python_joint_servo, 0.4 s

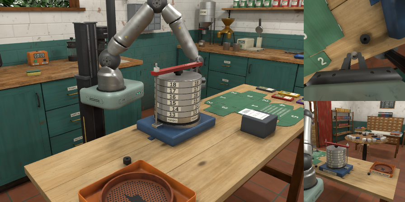R joints -25 36 6 115 -8 30 72, 440 234 37, 0 0 -100, -58 -82 0, 21. Torso joints 519. Base. Camera 961 -1010 512, -51 79 -34, 84 54 0
arm.servo_j([-0.440, 0.630, 0.110, 2.001, -0.134, 0.520, 1.260])
arm.gripper.move(0.021)
torso.move(0.519)
base.move(0.000, 0.000, 0.000)

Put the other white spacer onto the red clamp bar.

arm.servo_j([-0.384, 0.423, 0.168, 1.964, -0.102, 0.763, 1.219])
arm.gripper.move(0.000)
